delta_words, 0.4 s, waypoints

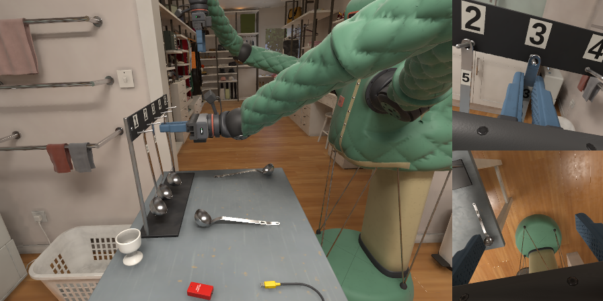R -96 -40 1061, 0 100 0, 1 0 100, 110. L -177 172 659, -100 0 -2, -2 0 100, 11. Camera 405, -1 35 94, 100 4 0

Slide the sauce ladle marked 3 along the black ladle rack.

R right 0 tipaway 0 L left 12 down 3 tipaway 0 close 11
